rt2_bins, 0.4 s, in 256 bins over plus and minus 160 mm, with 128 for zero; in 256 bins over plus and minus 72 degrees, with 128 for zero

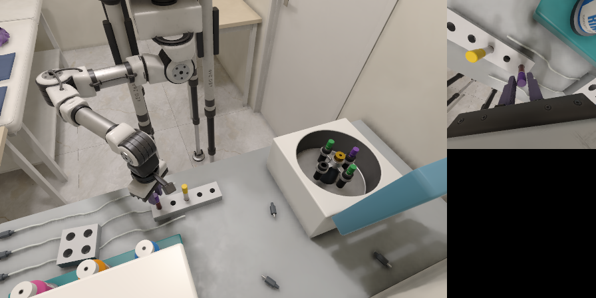R 609 -176 102, 0 0 -100, 71 -70 0, 23. Base. Camera 1017 -130 775, -59 24 -77, 35 94 3

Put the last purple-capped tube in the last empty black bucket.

0 128 128 137 128 128 128 230 128 128 128
